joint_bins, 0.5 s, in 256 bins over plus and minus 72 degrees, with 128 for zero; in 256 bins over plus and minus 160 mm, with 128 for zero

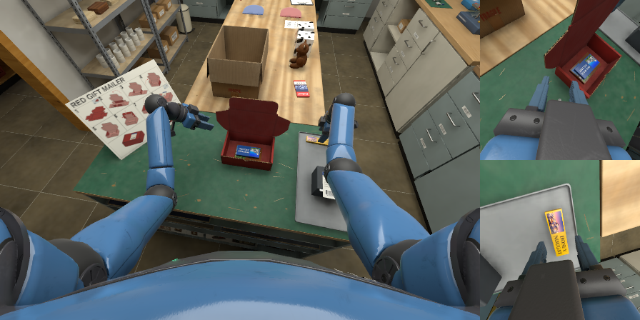R joints 17 45 52 0 -88 -93, 684 -401 67, 13 -3 -99, 96 -24 14, 58. L joints 8 30 86 44 -97 -58, 657 139 176, 30 -65 -70, -90 -44 2, 42. Torso joints 758. Base. Head 0 58. Camera 99 0 770, 53 0 -85, 0 -100 0

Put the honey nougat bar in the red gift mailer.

128 129 115 128 140 128 131 128 128 128 128 128 128 115 128 128 128 128 128 128
